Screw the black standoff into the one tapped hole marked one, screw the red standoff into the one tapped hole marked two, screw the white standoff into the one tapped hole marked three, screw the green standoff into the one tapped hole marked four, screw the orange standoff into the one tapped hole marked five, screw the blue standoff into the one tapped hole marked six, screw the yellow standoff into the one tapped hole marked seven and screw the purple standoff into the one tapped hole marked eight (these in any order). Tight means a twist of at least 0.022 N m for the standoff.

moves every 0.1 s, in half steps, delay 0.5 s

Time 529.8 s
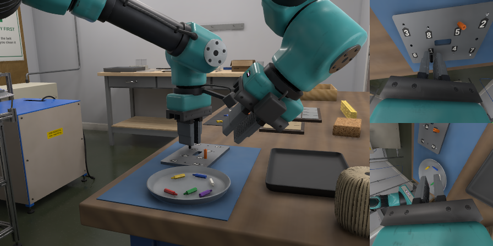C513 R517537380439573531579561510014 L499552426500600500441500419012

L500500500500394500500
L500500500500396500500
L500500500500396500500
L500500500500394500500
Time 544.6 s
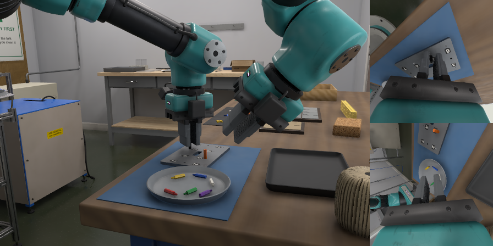C513 R517537380439573531579561510014 L499552426500600500586500551013

L500500500502420499500
L500500500502448499500
L500500500500474500500
L500500500
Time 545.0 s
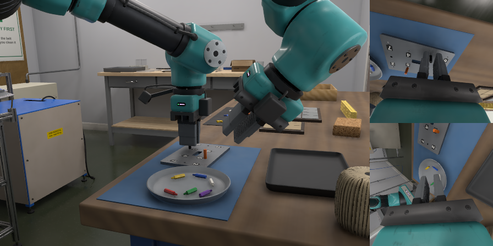C513 R517537380439573531579561510014 L499552426500600500533500594013

hold
L500500500500502500495
L500500500
hold
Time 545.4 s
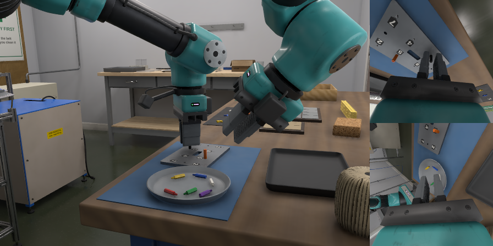C513 R517537380439573531579561510014 L499552426500600501475500597013

L500500500500500500497
hold
hold
hold
hold
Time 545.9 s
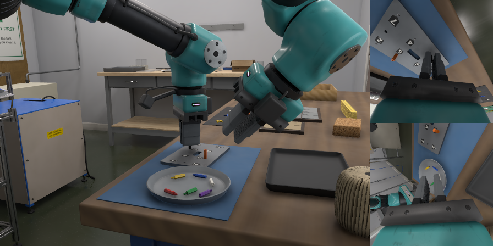C513 R517537380439573531579561510014 L499552426500600500472500596006

L500500500500518500504
L500502500500538500500
L500502500500558500500
L500502500500574500500
L500502500500582500500
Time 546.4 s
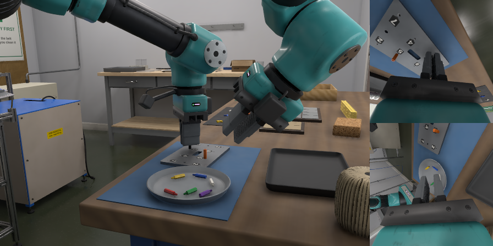C513 R517537380439573531579561510014 L499552426500600500471500596005

L501502502500580500500
L501502502500582500500
L500502500500580500500
L500502500500566500500
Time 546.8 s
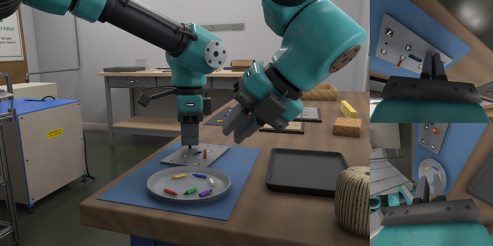C513 R517537380439573531579561510014 L499552426500600500505500600005

L501502502500548500500
L501502502500542500500
L501502502500540500500
L500502500500540500500
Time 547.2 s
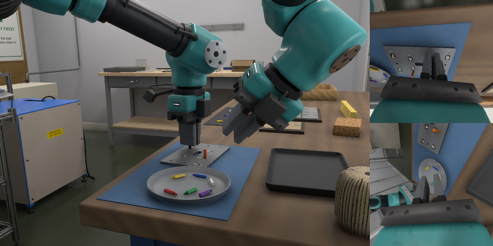C513 R517537380439573531579561510014 L499553426500600500563500578005

L500502500500540500500
L501502502500540500500
L501502502500542500500
L500502500500540500500
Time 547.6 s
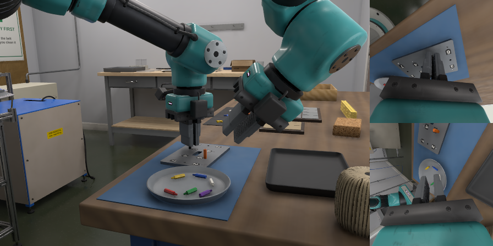C513 R517537380439573531579561510014 L499553426500600500585500552005

L500502500500540500500
L500502500500542500500
L500502500499540498500
L500502500500540500500
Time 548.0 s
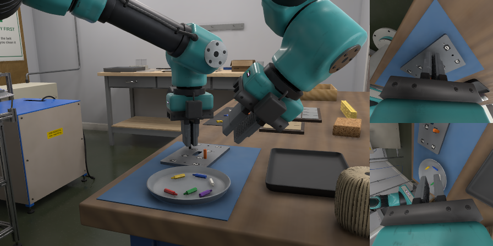C513 R517537380439573531579561510014 L499553426500600500598500520005

L500502500500538500500
L500502500500530500500
L500502500500520500500
L500502500500514500500
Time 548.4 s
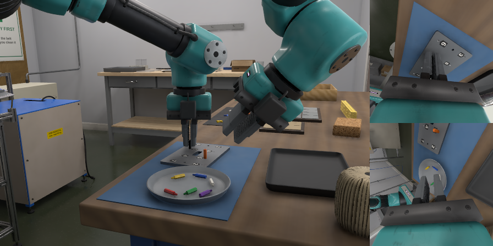C513 R517537380439573531579561510014 L499553426500600500599500488004

L500502500500514500500
L500502500500514500500
L500502500500514500500
L500502500498524501500
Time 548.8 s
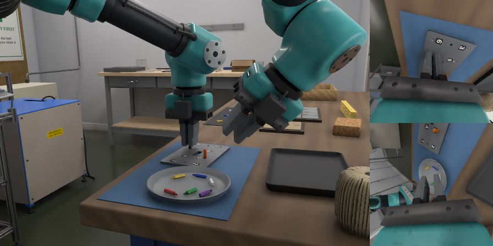C513 R517537380439573531579561510014 L499553426500600500593500464004

L500502500498534501500
L500502500500530500500
L500500500500496500500
hold
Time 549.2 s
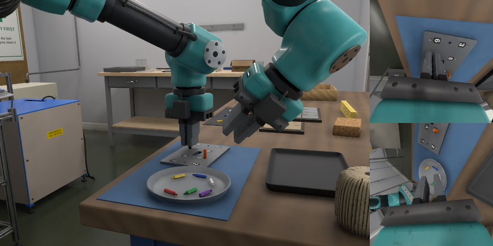C513 R517537380439573531579561510014 L499553426500600501589500455004

hold
hold
hold
L500500500500510500500
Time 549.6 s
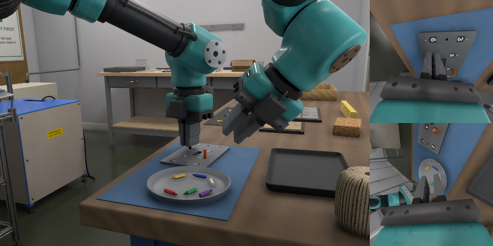C513 R517537380439573531579561510014 L499553426500600500579500439004

L500502500500518500500
L500502500500520500500
L500502500500520500500
hold
L500502500500504500500
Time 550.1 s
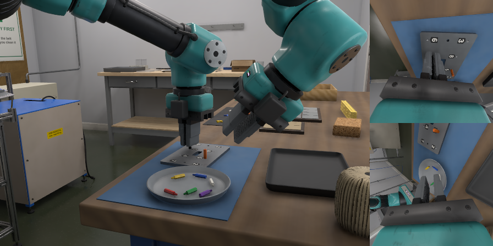C513 R517537380439573531579561510014 L499553426500600500582500443004

hold
hold
L500502500500510500500
L500502500500518500500
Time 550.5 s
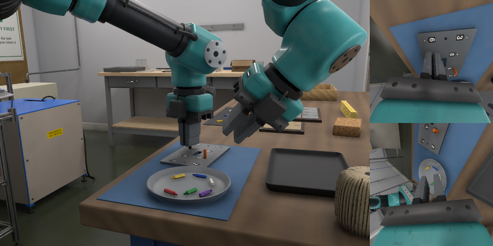C513 R517537380439573531579561510014 L499553426500600500574500432005

L500502500500520500500
L500502500500520500500
L500502500500512500500
hold
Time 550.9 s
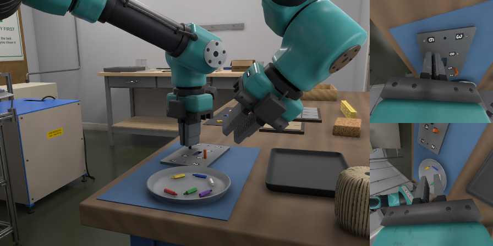C513 R517537380439573531579561510014 L499553426500600500572500430005

hold
L500502500500510500500
L500502500500518500500
L500502500500520500500
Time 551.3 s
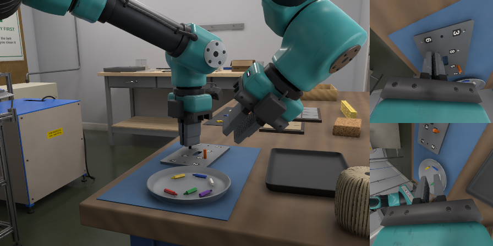C513 R517537380439573531579561510014 L499553426500600500562500422005

L500502500500520500500
hold
L500502500500504500500
hold
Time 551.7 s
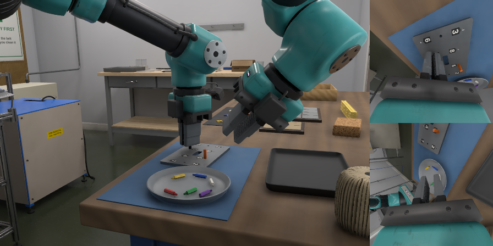C513 R517537380439573531579561510014 L499553426500600500559500419005

hold
L500502500500508500500
L500502500500518500500
L500502500500522500500
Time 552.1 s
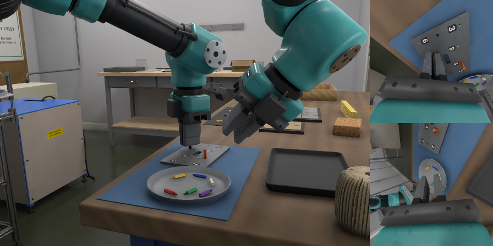C513 R517537380439573531579561510014 L499553426500600500548500412005

L500502500500520500500
hold
L500502500500504500500
hold
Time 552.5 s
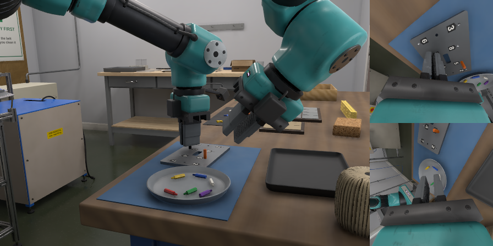C513 R517537380439573531579561510014 L499553426500600500545500411005

hold
L500502500498508501500
L500502500498516501500
L500502500500520500500
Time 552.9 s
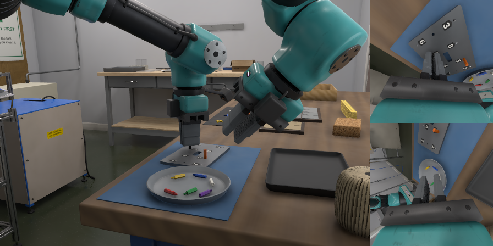C513 R517537380439573531579561510014 L499553426500600500533500406005

L500502500500520500500
L500502500500512500500
hold
hold
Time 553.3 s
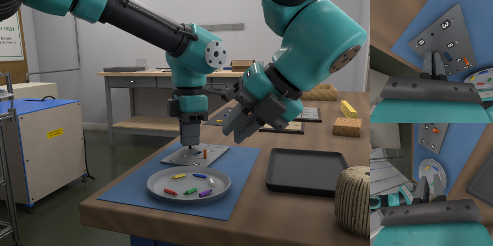C513 R517537380439573531579561510014 L499553426500600499529499404005

L500502500500508500500
L500502500500518500500
L500502500500520500500
L500502500500520500500
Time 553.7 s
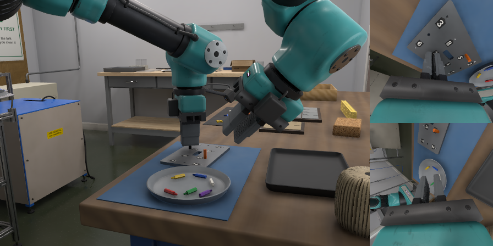C513 R517537380439573531579561510014 L499553426500600500518500402005

hold
L500500500500504500500
hold
hold
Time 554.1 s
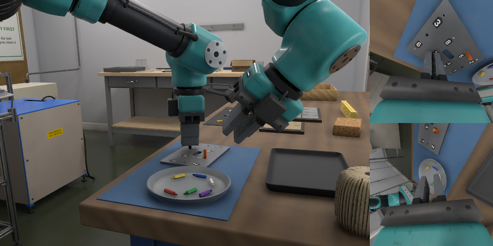C513 R517537380439573531579561510014 L499553426500600500511500401004

L500502500500508500500
L500502500500518500500
L500500500500520500500
L500500500500518500500
L500502500500512500500
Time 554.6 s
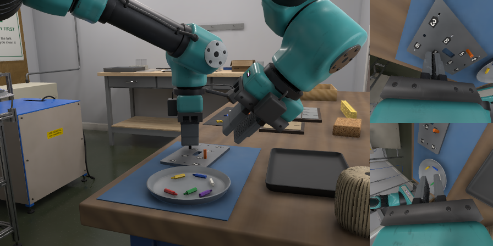C513 R517537380439573531579561510014 L499553426500600500502500400004

hold
hold
L500500500500510500500
L500500500500518500500
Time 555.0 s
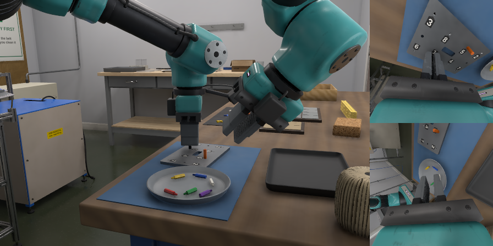C513 R517537380439573531579561510014 L499553426500600500492500400004

L500500500500520500500
L500500500500520500500
L500500500500512500500
hold
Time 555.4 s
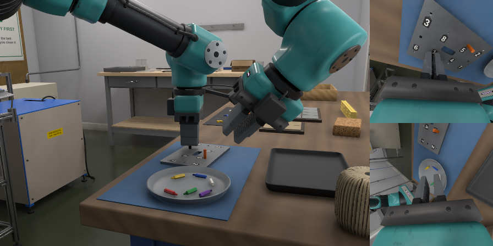C513 R517537380439573531579561510014 L499553426500600500487500401004

hold
L500500500500502500510
L500500500500502500508
hold
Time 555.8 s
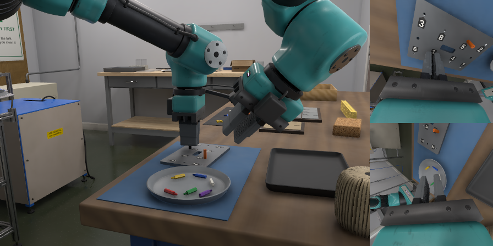C513 R517537380439573531579561510014 L499553426499600500473500404005

hold
L500496500
L500486500
R497500499500498496500 L500474500499498498500
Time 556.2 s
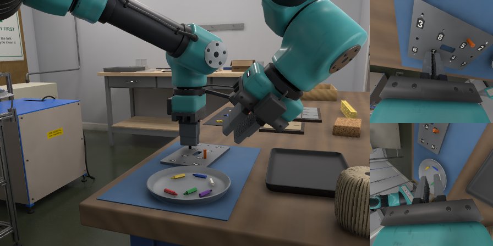C513 R517537380439573531579561510014 L499553426499600500471500404009

R492502497501494491500 L499466498499496498500
R484502491499488481500 L493464498499490496500
R475504486496480467500 L483470496498478490500
R465504481494470455500 L472472494495462481509
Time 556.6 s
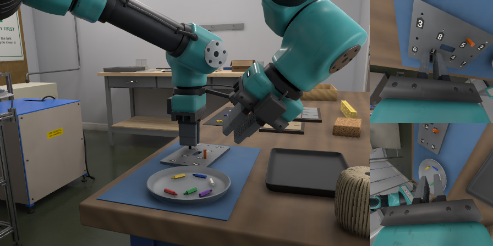C513 R517537380439573531579561510014 L499552426499600500471500404013

R456506476491462448500 L464468490491446471500
R456504474487458445500 L455462489486436469500
R453504473483454444500 L450458487481432467500
R453506473478452448500 L447458486474430465500
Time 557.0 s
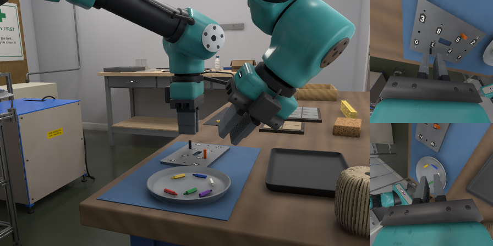C513 R515537379444578528582555514014 L499546426501600500475500403013

R455512472474454450500 L447456486469430465500
R458522473474456454500 L448456488464434467500
R462532478475460463500 L450456487459438466500
R472538483477470473500 L455462489461444470500
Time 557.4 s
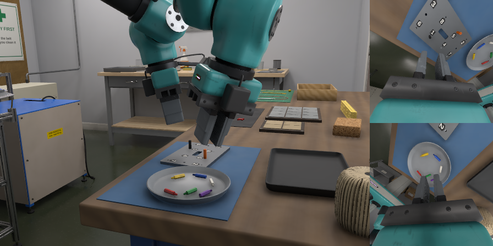C513 R507538374470595510590525535014 L491539424521598498512495401022

R482538488484482480500 L462466491465456475500
R491534493491490488500 L472474494471470481500
R495526498 L481484496480482488500
R500516500 L492494497490492495500
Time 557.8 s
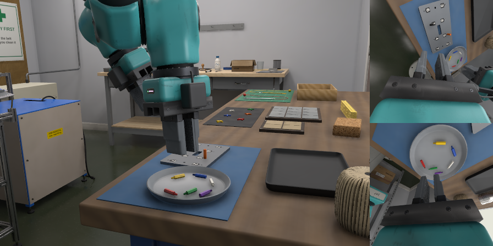C513 R496542368511599487575501566014 L478528420551586494558461428022

R500508500
hold
hold
hold
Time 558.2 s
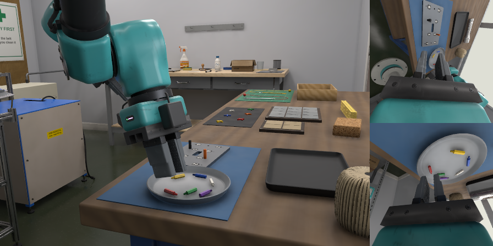C513 R492549366525594479566499576014 L471522418567574493566437460022

hold
hold
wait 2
R503504497
R505506496
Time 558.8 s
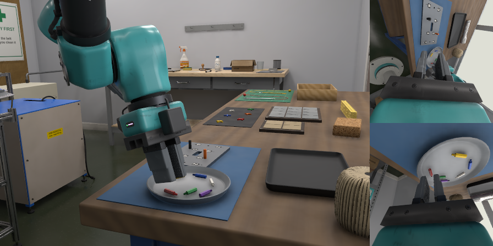C513 R492551366525594479566499575014 L470521418568573493566435463022

R505508496498502501500
R504508494
R506508493500502500500
R507506495
R507508495
R505506496
R503504497
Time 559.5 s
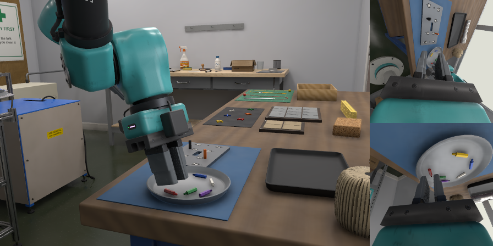C513 R493552365525594478566500575014 L470521418568573493566435463022

R503504497
R504504499
R503504501
R503504501
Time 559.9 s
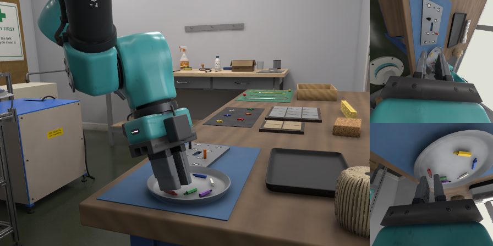C513 R494553364525594478567500574014 L470521418568573493566435463022

R503502501
R503502501
R503502501
R503504501
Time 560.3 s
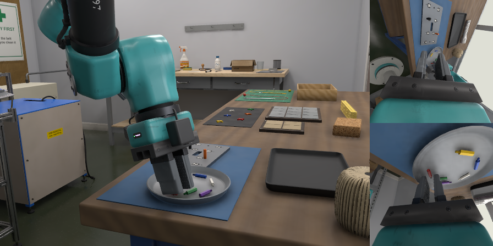C513 R495554363524594478567500574014 L470521418568573493566435463022

hold
R500502500
R500500500
hold
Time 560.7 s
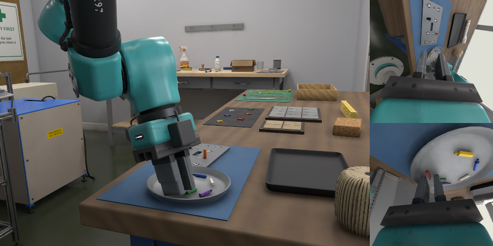C513 R496555364525594478567500574014 L470521418568573493566435463022

hold
hold
hold
hold
hold
R500500500500500500486
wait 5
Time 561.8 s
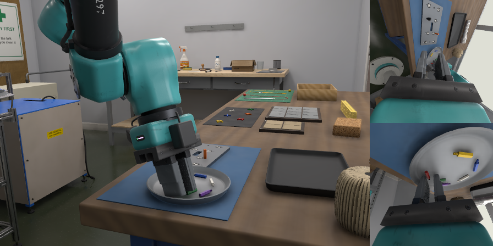C513 R496555364525594478567500574014 L470521418568573493566435463022

R500490500
R501478502
R501466508505502507500
R504462516508502516500
R511466528515502528500
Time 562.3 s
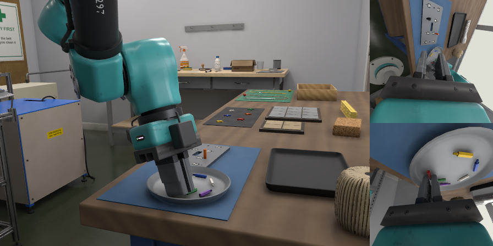C513 R496555364525594478567500574005 L470521418568573493566435463022

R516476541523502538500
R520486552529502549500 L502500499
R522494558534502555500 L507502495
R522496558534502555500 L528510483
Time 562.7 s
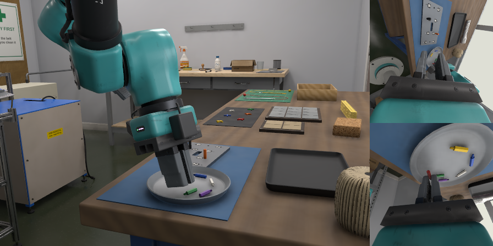C513 R496552364524595478567500574005 L470521418568573493566435463022

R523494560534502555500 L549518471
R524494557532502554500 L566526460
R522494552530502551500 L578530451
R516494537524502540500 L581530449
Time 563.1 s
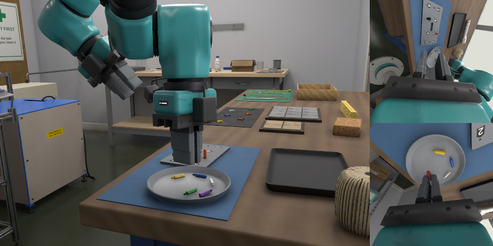C513 R499545373495600495567507574005 L470521418568573493566435463022

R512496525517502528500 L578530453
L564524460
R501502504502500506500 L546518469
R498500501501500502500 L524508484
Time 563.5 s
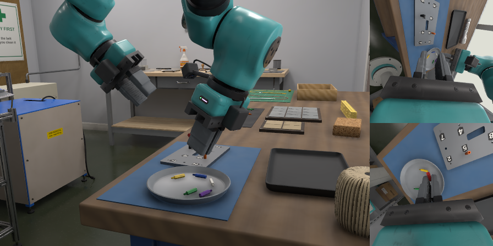C513 R503545384460590517564515575005 L478524413568573493566435463022

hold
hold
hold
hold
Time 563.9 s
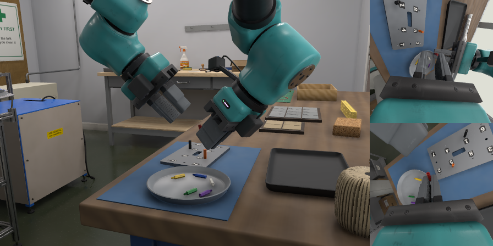C513 R507543392440574530561519577005 L495530403568573492566435463022

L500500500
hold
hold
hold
